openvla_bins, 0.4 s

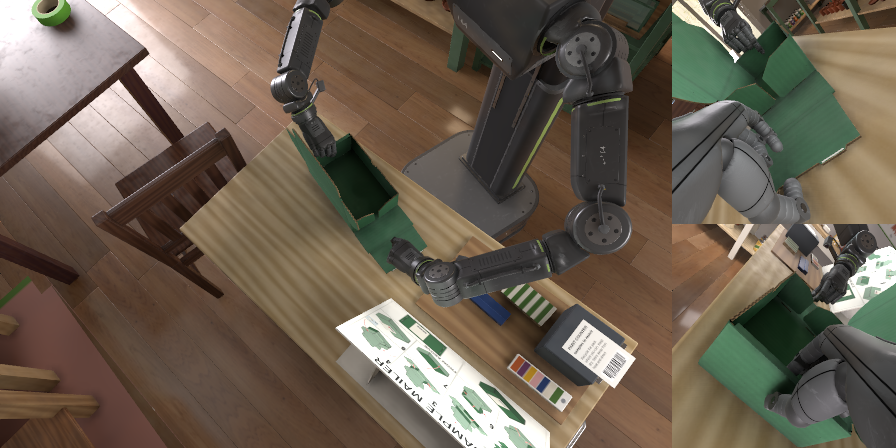R -18 -186 1201, 16 46 87, 56 68 -47, 0, tips 14 30 104, 14 46 103, 5 38 50, -8 36 47, -18 35 43. L 163 81 1105, -2 24 97, 63 76 -17, 18, tips 14 -18 90, 14 -61 92, 5 -37 62, -8 -34 56, -18 -33 50. Base. Camera 1071, -11 -38 -92

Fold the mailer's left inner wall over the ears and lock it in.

128 128 128 128 128 128 1 128 128 128 128 128 128 128 128 128 128 128 128 128 128 128 124 123 132 142 118 131 56 128 128 128 128 128 128 128 128 128 128 128 128 128 128 128 128 128 128
